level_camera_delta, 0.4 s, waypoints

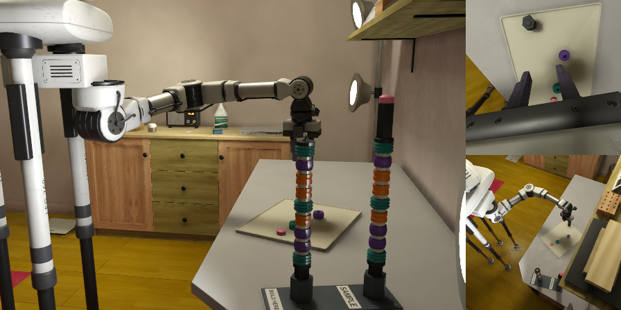R 220 305 1378, 6 99 9, 91 -2 -42, 41. Base. Camera 499, 0 21 98, 100 1 0

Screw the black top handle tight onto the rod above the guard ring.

R516582568489485507500 B500500500
